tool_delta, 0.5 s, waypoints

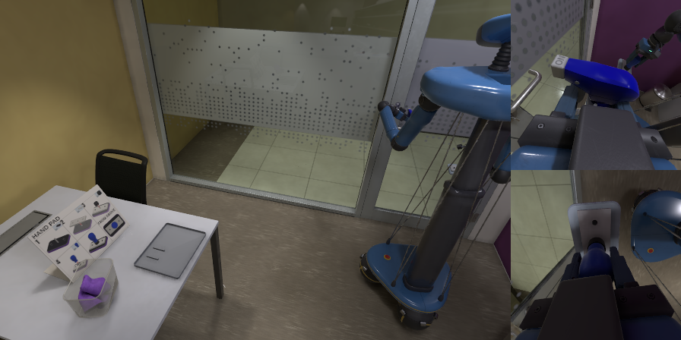R 1376 1074 1667, 5 97 25, -10 25 -96, 46. L 1061 875 1900, 91 41 -7, -7 -1 -100, 50. Base. Camera 1281, 0 56 83, 100 0 0

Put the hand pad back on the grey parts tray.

R500500499500500500490 L500500499500500500494 B497519508
